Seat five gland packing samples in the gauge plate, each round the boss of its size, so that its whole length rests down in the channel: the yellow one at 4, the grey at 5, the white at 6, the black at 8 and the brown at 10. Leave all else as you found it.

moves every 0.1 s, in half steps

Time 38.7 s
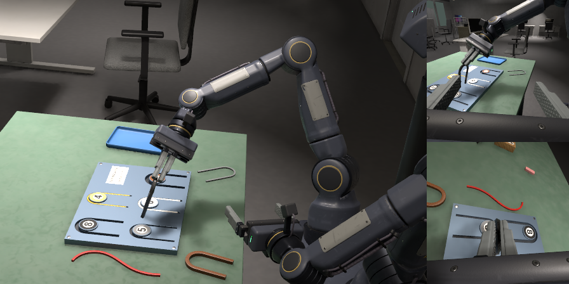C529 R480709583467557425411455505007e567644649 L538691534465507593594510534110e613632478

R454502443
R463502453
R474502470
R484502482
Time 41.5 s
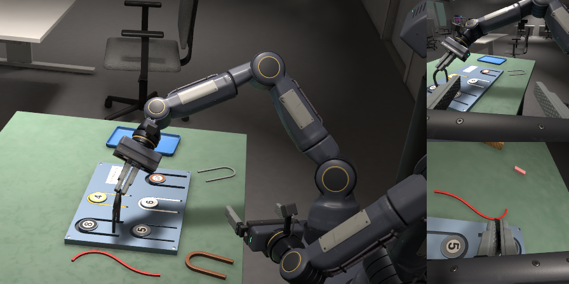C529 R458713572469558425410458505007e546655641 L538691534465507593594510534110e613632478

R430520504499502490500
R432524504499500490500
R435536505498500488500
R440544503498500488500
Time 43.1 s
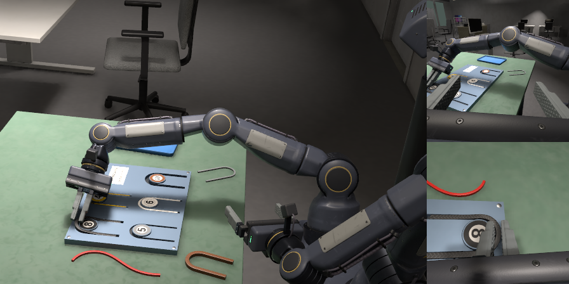C529 R433738574483563424402480505010e520690625 L538691534465507594594510534110e613632478

hold
R502500499
hold
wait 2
R504496501 L497508503498502499494
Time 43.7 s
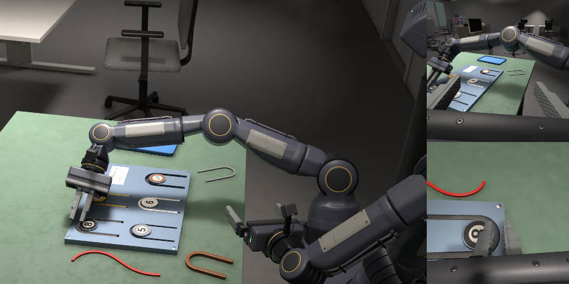C529 R433738574483563424402480505015e520690625 L538691534465507594594510534110e613632478

R507490502501502502500 L489516505495506497479
R514482512500506500500 L480528510490512495500
R524474524499510498500 L473538514486516494460
R535470540499516498500 L465546517481520493500
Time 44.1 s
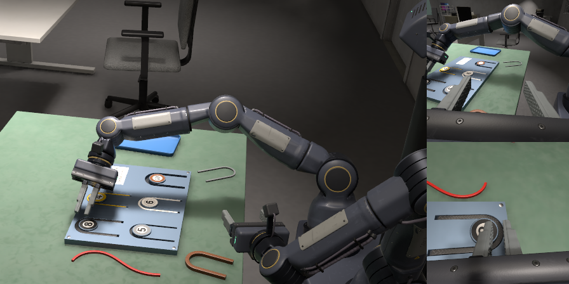C529 R435734576480563425403480510015e524682630 L533697536473515595596509525079e604633477

R547468553499522498500 L460552518479522492469
R555468565499526498500 L458556521477522492500
R560468568497528497500 L458558521475522495477
R561472569497528497500e580434551 L458556519475524495500
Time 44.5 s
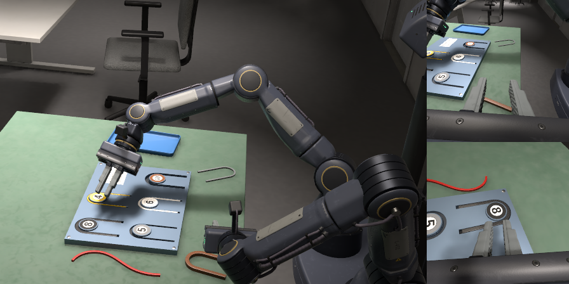C529 R448726591465562430407482531015e539664642 L523710541493534594600506505031e587638477

R561474569499528496503e580442543 L458554519476524497490
R562476573499530496500e583442532 L458556519476524497500
R564480573497530497505e584446521 L460554518477522499500
R567484576498530499500 L458554519477522501500
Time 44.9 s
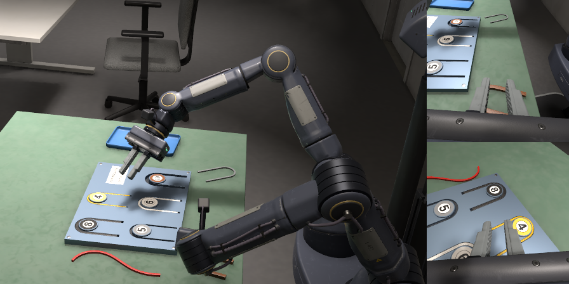C529 R461721607451562439416484552020e558651650 L513722545511550586599503486024e570644482

R567488576498530499504 L460552518477522501500
R567490578497532497500 L463550517478522503500
R567490578495532497503 L469544516482518501500
R567488578496532499500 L478532511486512502500
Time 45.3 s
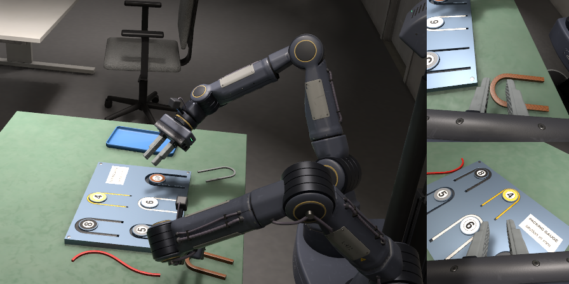C529 R475718625438561451431487571026e576642650 L505731549523562575596500470024e557652491

R567490576498532499500 L489518505492508502500
R569490577498532499500 L496508501
R567490576498532499505 L499504498
R567490578496534499500
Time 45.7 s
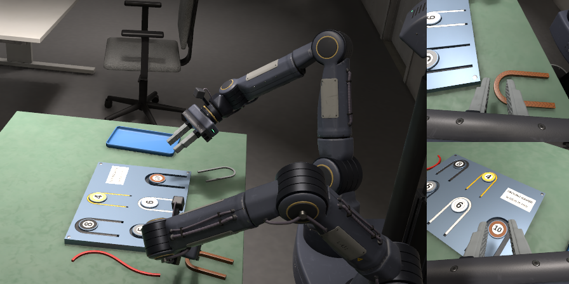C529 R488716640429560464448489585031e591635643 L504733549525564573595500468024e554654493

R567490578496532499503
R565490577498532499500
R567490578498534499503
R567490576496532501500
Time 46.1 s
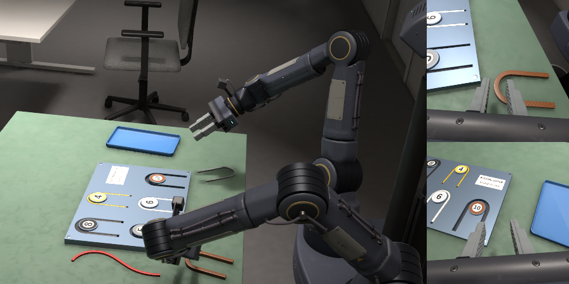C529 R502713657422560482471492595037e599630633 L504733549525564573595500468024e554654493

R568490580496532501503
R567490578496532499500
R567490578496534501500
R567490578498534501500
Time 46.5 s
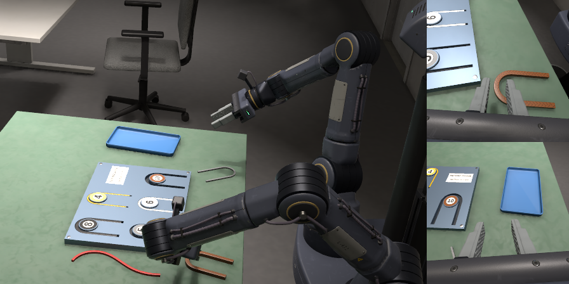C529 R519711676419559502499495600040e602629626 L504733549524564573595500468024e554654493

R568490580498534501505
R567490578496532501500
R567490578496532501503
R568490580499534502500
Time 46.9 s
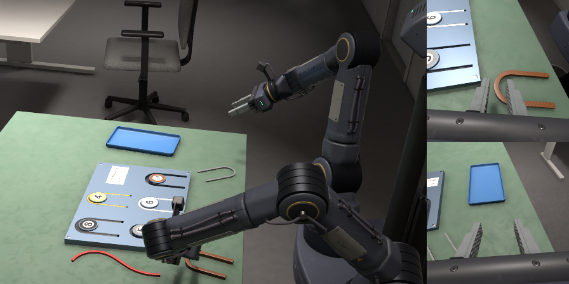C529 R531708692421559518520498598048e602628623 L504733549524564573595500468024e554654493

R566490574499532502500
R560492568499530502500
R549492558499526502503
R535496542498518501500
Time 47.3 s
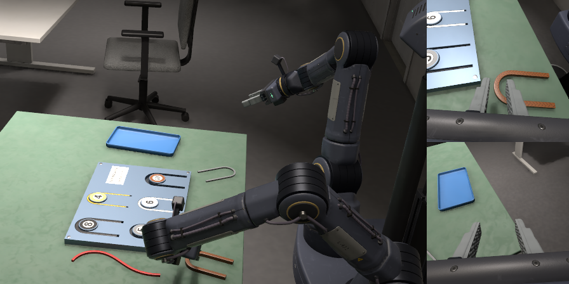C529 R545706708426557535543500590051e601628624 L504733549524564573595500468024e554654493

R524498524498510501500
hold
R504500501
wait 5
R501500498
hold
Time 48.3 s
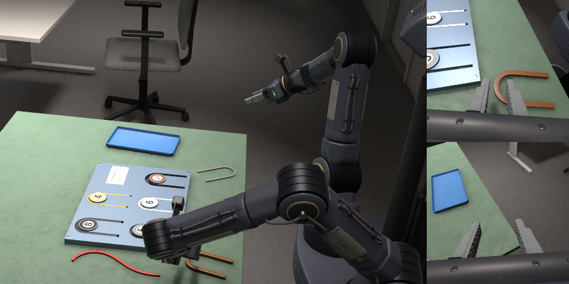C529 R547706710427558537546500589051e601628625 L504733549524564573595500468024e554654493

R501502498
hold
L504502499
L505510503
L505518509
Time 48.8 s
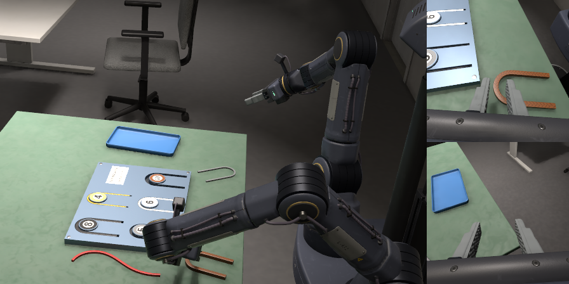C529 R547706710427558537546500589051e601628625 L504734549524564573595500468024e554654493

L507530515
L510536518
L509536516
L505528511
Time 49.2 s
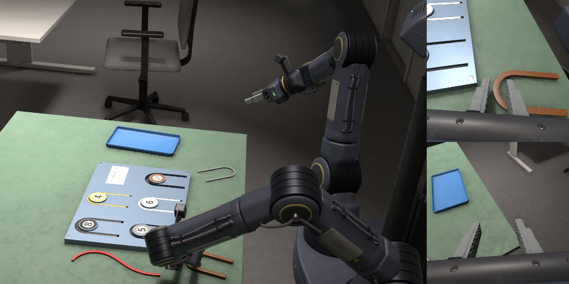C529 R546706710427558537545500589051e601628625 L505741553525564573595500468024e552657494

L504520507
L503512503
L502506501
hold
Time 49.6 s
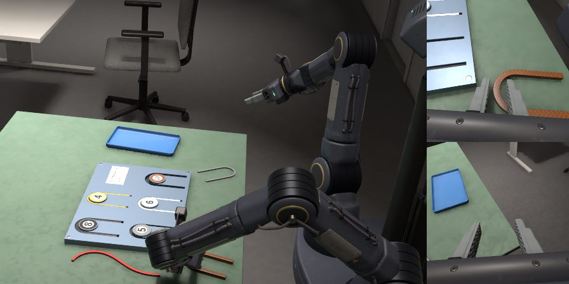C529 R546706710427558537545500589051e601628625 L506743554524564573595500468024e551658495

hold
L501500498500500500477
hold
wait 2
L502502499
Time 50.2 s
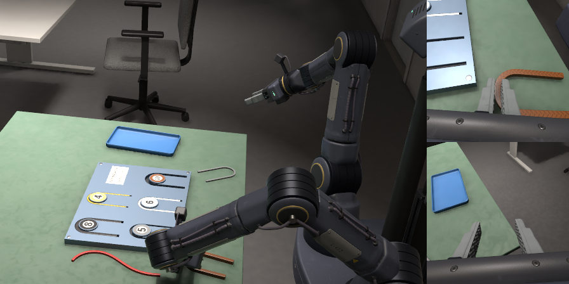C529 R546706710427558537546500589051e601628625 L506743554525564573595500468008e551658495

hold
hold
hold
L504494499501500504500
L506484498502500508500
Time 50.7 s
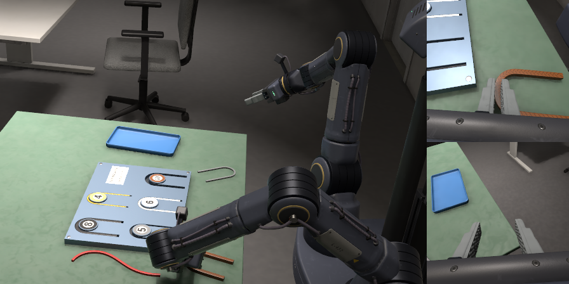C529 R546706710427558537545500589051e601628625 L506742554523564573595502468008e551657495

L510468497503500511500
L511454495505500517500
L515438493507500523500
L517426495508500527500
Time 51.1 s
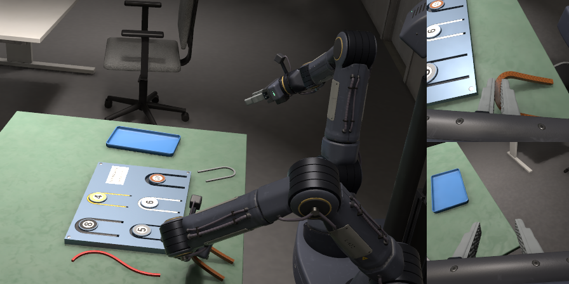C529 R546706710427558537545500589051e601628625 L508731553514564576594517469008e559650491

L518418497511500530500
L518420499511500530500
L516430512510498526500
L512440528507498523500
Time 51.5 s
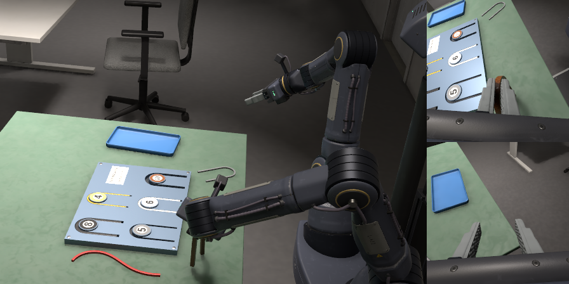C529 R547706710427558537546500589051e601628625 L512714555500559580588538472008e574641486

L510458547505496515500
L506472563505494511500
L503486579502492506500
L499496592501492502500
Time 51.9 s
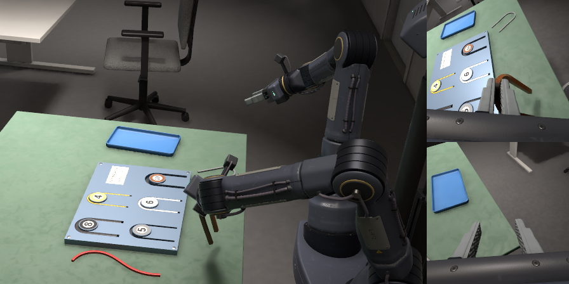C529 R546706710427558537546500589051e601628625 L512709570492558581586545476008e578638489

L498502599501492502500
L498504599501490502500
L498502597500490500500
L498500597502490499500
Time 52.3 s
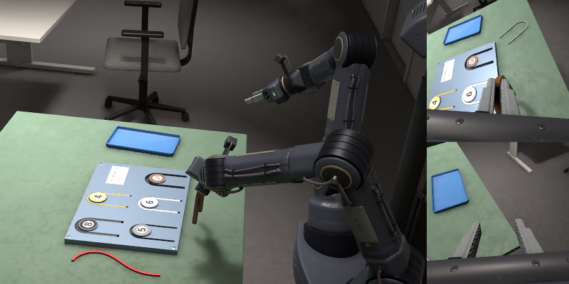C529 R546706710427558537546500589051e601628625 L511709589488558581587545481008e573638499

L498502597502490501500
L498502599501490502500
L498502599500490500500
L498502597500490500500
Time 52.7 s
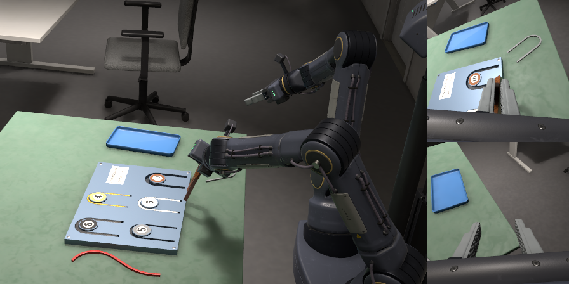C529 R547706710427558537546500589051e601628625 L511710614482558580589544488008e569640514

L498502590501492502500
L498500584501492502500
L499500573500492500500
L501500558501494502500
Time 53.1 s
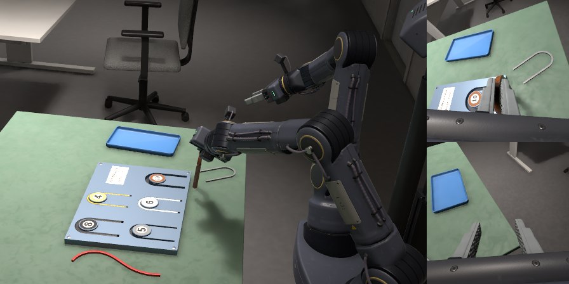C529 R546706710427558537546500589051e601628625 L510710630478558578589545493008e569643530

L499502540
L499502523502498499500
L501500510
hold
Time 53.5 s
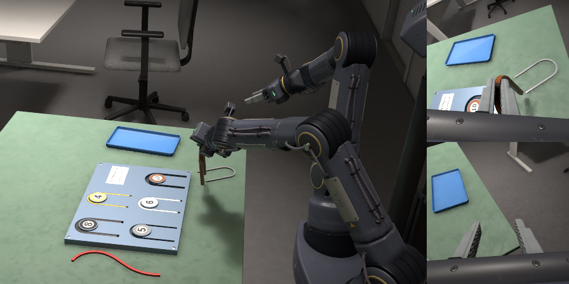C529 R546706710427558537546500589051e601628625 L510710636476557578589545494008e570645535

hold
hold
hold
hold
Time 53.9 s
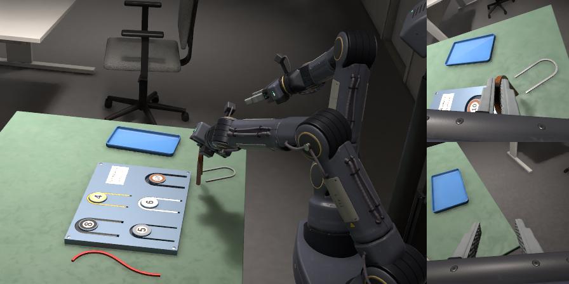C529 R547706710427558537546500589051e601628625 L510710636476557578589545494008e570645535

hold
hold
hold
hold
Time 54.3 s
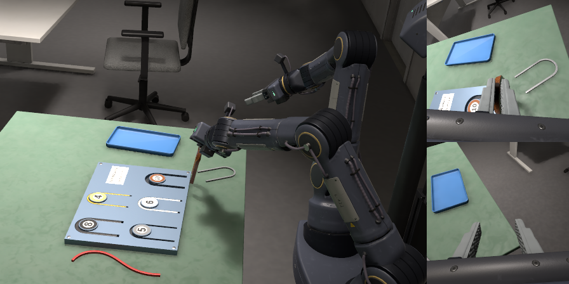C529 R546706710427558537546500589051e601628625 L510710636476557578589545494008e570645535

hold
hold
L491506498
L479510500
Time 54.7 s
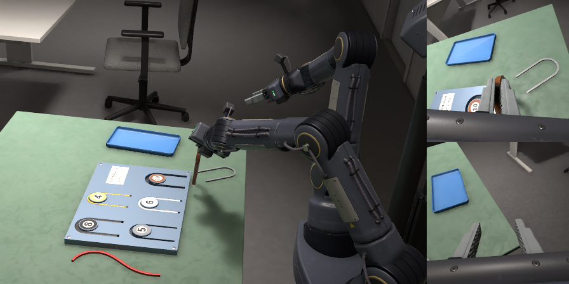C529 R547706710427558537546500589051e601628625 L509710636476557578589545494008e569645535

L460514499
L444516500
L432516502499498496500
L428516503500498494500
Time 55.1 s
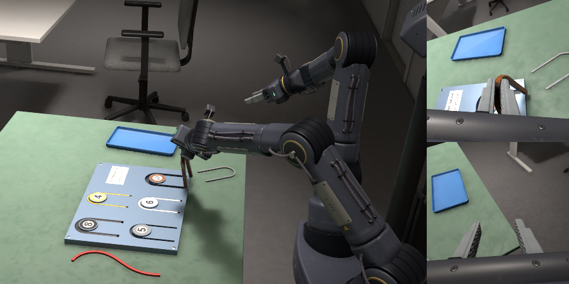C529 R546706710427558537546500589051e601628625 L495714637477558578590543495008e563652539

L430520504500500494500
L432526502501500496500
L435532501500500494500
L440540501500500494500
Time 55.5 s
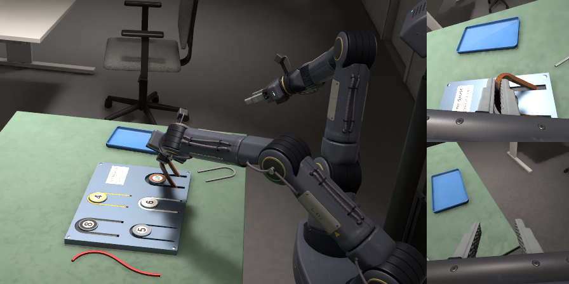C529 R546706710427558537546500589051e601628625 L481719638480560578592538494008e553666545

L449550503500500494500
L456556501500498494500
L471556500502498493500
L483554499500500494500
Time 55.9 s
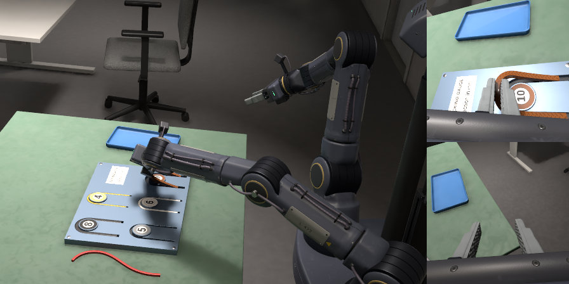C529 R546706710427558537545500589051e601628625 L471732638484561578594532495008e546684549

L498540499501500496500
L506526498
L510512497
L508504498500500500510
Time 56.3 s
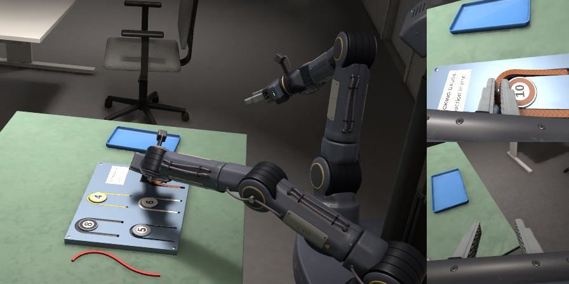C529 R547706710427558537545500589051e601628624 L472737638484561578595531495008e545688549

L506502498500500500509
hold
hold
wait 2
L504494499
